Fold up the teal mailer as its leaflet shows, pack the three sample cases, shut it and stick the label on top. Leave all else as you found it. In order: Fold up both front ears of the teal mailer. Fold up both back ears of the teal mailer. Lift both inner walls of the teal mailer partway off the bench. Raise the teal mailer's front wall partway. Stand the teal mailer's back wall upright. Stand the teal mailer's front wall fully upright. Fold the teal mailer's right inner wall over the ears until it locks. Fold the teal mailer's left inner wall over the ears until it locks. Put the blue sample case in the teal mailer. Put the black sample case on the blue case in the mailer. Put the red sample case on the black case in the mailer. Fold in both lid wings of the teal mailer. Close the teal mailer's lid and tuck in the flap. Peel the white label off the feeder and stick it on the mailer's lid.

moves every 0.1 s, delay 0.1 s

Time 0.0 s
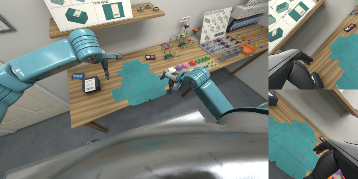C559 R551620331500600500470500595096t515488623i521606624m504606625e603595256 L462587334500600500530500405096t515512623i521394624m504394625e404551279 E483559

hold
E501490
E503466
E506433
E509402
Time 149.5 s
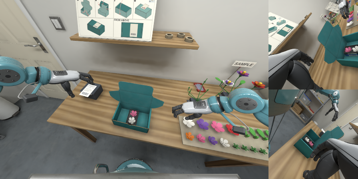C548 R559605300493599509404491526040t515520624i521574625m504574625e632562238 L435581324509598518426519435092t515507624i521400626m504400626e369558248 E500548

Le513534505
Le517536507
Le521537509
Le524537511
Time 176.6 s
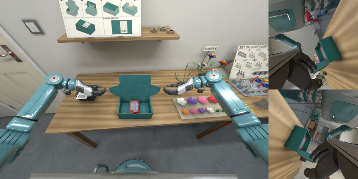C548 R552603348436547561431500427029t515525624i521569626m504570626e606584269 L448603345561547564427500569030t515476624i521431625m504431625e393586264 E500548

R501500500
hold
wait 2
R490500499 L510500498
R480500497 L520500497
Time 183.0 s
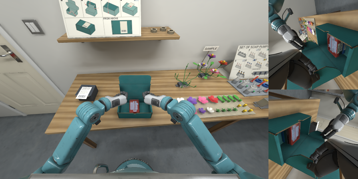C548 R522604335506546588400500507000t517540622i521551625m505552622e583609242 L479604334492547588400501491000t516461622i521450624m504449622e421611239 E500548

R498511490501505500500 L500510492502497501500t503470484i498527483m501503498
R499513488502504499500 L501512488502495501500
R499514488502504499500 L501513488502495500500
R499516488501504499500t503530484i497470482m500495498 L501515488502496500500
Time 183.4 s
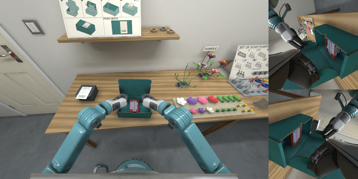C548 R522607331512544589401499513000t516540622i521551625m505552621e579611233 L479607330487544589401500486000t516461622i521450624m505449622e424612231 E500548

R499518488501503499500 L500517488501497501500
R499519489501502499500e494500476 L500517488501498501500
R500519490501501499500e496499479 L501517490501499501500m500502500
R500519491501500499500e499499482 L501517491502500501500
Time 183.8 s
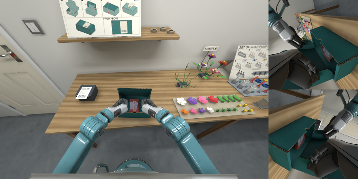C548 R521613326515541590401499517000t516540622i521551625m505551621e577612223 L479613326484541590402501482000t516462622i521450624m505449621e425612222 E500548

R500520493501500499500 L501518492502500501500
R500519494501500499500m499497499 L500517493502500501500
R500518495501500499500 L500515494
R500513497 L500510497
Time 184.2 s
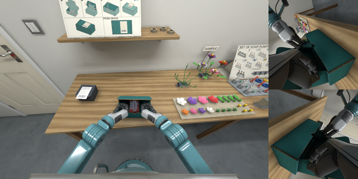C548 R521619323516537591401499517000t516539623i521551625m504551621e578611218 L479619323484537591402501482000t516462622i521450624m505449622e425611216 E500548

L501505499
hold
hold
hold
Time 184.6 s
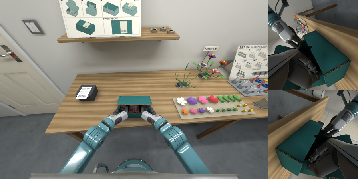C548 R522621323516537592401499517000t516539623i521551625m504551621e578611217 L479621322484537591402501482000t516462622i521450624m505449622e425611216 E500548

R500500500500500500500
hold
hold
Lt502470484i498528482m500501500
R500500500500500500500t503531483i497470481m501498499
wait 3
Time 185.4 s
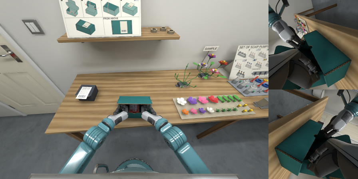C548 R522620323515536592401499517000t516539623i521551625m505551621e578611217 L479621322484537591402501482000t516462622i520450624m505449623e425611216 E500548

hold
Rt501517493i498484492m500499500 Lt500484494i499515493m500501500
Rt500501500i500499500m500499500 Lt500499500i500501500m500501500
Rt500499500i499501500m500501500 Lt500501500i500499500m500499500
Rt500500499i498502500m500502500 Lt500501500i500498500m500498500
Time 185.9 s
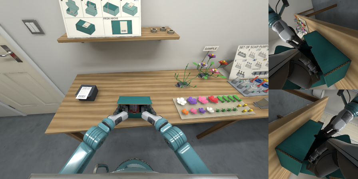C548 R522620322515536592401499517000t516536624i522552626m505551621e578611217 L479621322484538591402500482000t516465623i521449625m505449623e425611216 E500548

Rt500500499i500503500m500503500 L500500500500500500500t500501499i500498499m500497500
Rt500499499i500503500m500503500 L500500500t501501499i500497500m500496500
Rt500492501i500512500m500510502 Lt500507500i500489500m500490501
Rt499493501m500510503 Lt500506502i500489501m500490502
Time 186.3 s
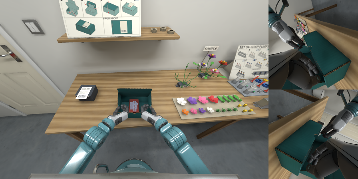C548 R522620322515536592401499517008t516534623i521557625m505556622e578611217 L479621322484538591402500482008t516467622i521444624m505444623e425611216 E500548

Rt499495501 Lt499504502i500491501m500492502
Rm499504502
Rt500499501 Lm500498501
hold
R500501499 L500500499
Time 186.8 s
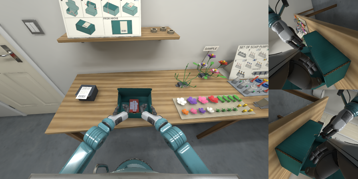C548 R522620323515536592401499517021t515528624i521565625m504565625e578611217 L479621322484538591402500482021t515471624i521435625m504435625e425611216 E500548

R499502497499500499500 L501499497t500501500
R499501495 L501498495
R499499494499500500500 L501497495
R501497491 L499496491
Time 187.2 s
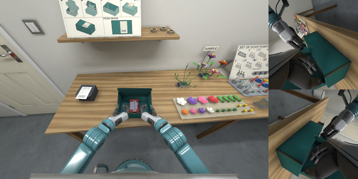C548 R521620321516537592401500517021t515528625i521565625m504565625e577610215 L479621321484538591402500482022t515472624i521435625m504435625e425611214 E500548

R505494485499499500500 L495494485499501500500
R509492481498498500500 L491493480498502500500
R510492479498498500500 L490491479498502500500
R516491481498498502500 L484490482498502499500
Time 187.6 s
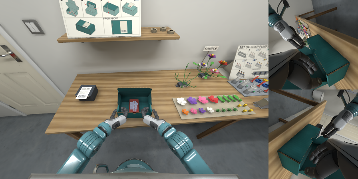C548 R525617312513540591401500515021t515528625i521565625m504565625e583608210 L476617312486540591401500485022t515472624i521435625m504435625e420608209 E500548

R526488486497497504500 L474489487497502496500
R531488492496496506500 L469489493496504494500
R529490498495494506500 L471490498494506494500
R527492501493493506500 L473491501493508494500
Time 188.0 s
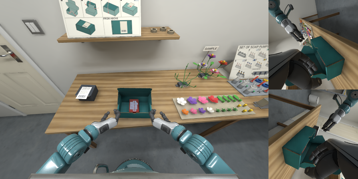C548 R535613309505545589401494509021t515528625i521565625m504565625e602598211 L465613309494546589401506490022t515472624i521435625m504435625e400600210 E500548

R526492503492492506500 L474492503493508494500
R520493502494494505500 L479493503495506495500
R511496501 L489496502497503497500
hold
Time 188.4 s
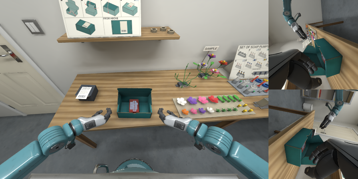C548 R543611310495552585401487501021t515528625i521565625m504565625e619584218 L458611310505553585401513498022t515472624i521435625m504435625e383586217 E500548

R500500500500500500500
hold
hold
R501500500498498501500t500504500i500497500m500498500 L501497513493500501500t500502500i501497500m500497500e503507520
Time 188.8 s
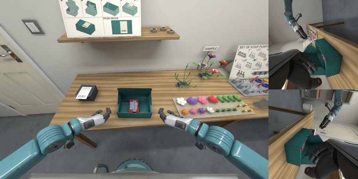C548 R543611310494552585401487501021t515528625i521565625m504565625e619584219 L458611310505553585401513498022t515472624i521435625m504435625e383586217 E500548

R502499499495497502500t500506500i500495500m500496500 L502493527486500503500t500508500i501491500m500491500
R503499499493497502500i500495500m500495500 L502491534483500503500t500513500i500486500m500486500
R502499498493497501500t500505500i500495500m500495500 L501491534482500503500t500511500
R502498498492497500500t500505500i500495500m500495500e510486513 L501490533482500503500
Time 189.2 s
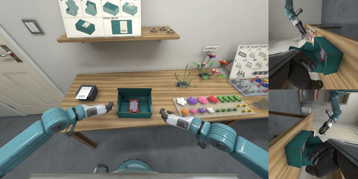C548 R543611309490559580401485498010t515534625i521559625m504560625e624578223 L458609321503570571400508495045t515483624i521423626m504422625e384589238 E500548

R502498498492497500500t500505500i500495500m500495500 L502490533482500503500
R502499499492497500500t500505500i500494500m500495500 L503490533482500503500
R502499498491498500500t500505500i500494500m500495500 L505490531482500503500
R502498499491499499500i500497500m500497500 L512487529483500502500
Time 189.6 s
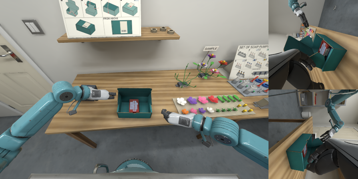C548 R544610308487568572401485497000t516540625i521553626m504554625e628573229 L459605334499586550400503494050t515485624i521421625m504421625e391587261 E500548

R501498498491499498500t501511496i499492497m500496498 L521485525484501502500
R502498498491499498500t502525489i498483492m501492496 L532482518485501501500
R502499498492499498500t503529485i498480490m501491495 L540480512487501500500
R501499498492500498500t503520492i498485494m501495498 L544480508488502500500
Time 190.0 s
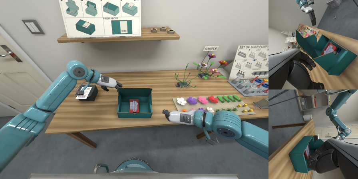C548 R545610307489577563401488497000t514546623i522551625m504549624e629570234 L471599342499595530400500495050t515486624i521421625m504421625e405582280 E500548

R501498499492500498500t502509496i498492497m500498500 L543481507488502500500
R501498499492500498500t501501499i499497499m499501501 L540487501491501499500
R502499498493500498500t500499499i499499499 L536493495494500499500
R501499497493501498500 L532499489496500500500
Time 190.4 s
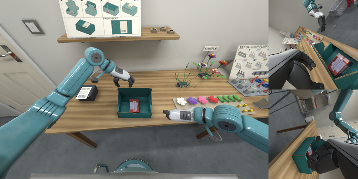C548 R546610306491584554400491499000t514543623i522551626m504550625e628570237 L488593342499599517400500497050t515486624i521421625m504421625e420577291 E500548

R501498498494501497500 L528503488497500500500
R501498499494501497500 L518519491496500499500
R501499498494501497500 L507532495496500499500
R501499498494501498500m501500500 L500530497
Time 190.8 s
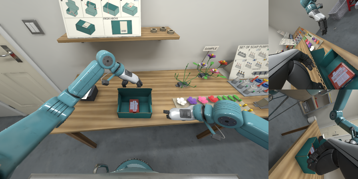C548 R546609305496589546400495501000t514543623i522552625m504550625e628571240 L496600338500599511400500497050t515486624i521421625m504421625e425580290 E500548

R501499499494501498500 L499521496
R502499499493500499500 L499516495500500500500i501500500
R501499498492500499500 L500516495
R501499498492500499500 L500517495
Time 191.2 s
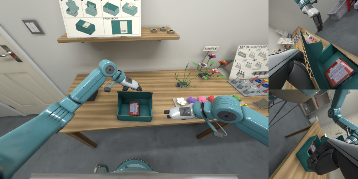C548 R547609304498593537400497502000t514543623i522552625m504550625e627572243 L496608336500599511400500497050t515486624i521421625m504421625e424584287 E500548

R501499499493499499500 L500517496
R502499499493499499500i499498500 L500518496
R502499499493499499500 L500518497
R501499499493500499500i499497499 L500518497
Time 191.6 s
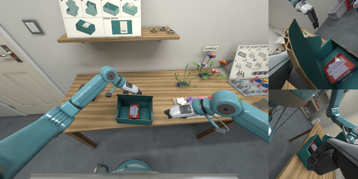C548 R548609303499596527400499501000t514543623i522552626m504550625e626573247 L496615335500599511400500497050t515486624i521421625m504421625e423587284 E500548

R498499498493500499500 L500518497
R481502499495500499500 L499517497497500500500
R463505501497500500500 L499515498495500500500
R452506502 L500512500496500500500
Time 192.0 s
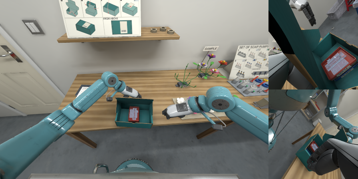C548 R540610302500598520400500501000t514542623i522551626m504550625e619579254 L495622334500600507400500497050t515486624i521421625m504421625e423589283 E500548

R451506502499500500500 L500509500498500500500
R451506501499500500500 L500505500
R451506501499500500500 L500502500
R452508501499500500500
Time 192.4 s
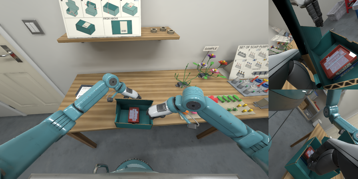C548 R520612303500598518400500501000t514542623i522551626m505550624e602590266 L496625334500600505400500497050t515486624i521421625m504421625e424589283 E500548

R454509501
R460511500
R466513500500500501500 Li499500500
R470514500
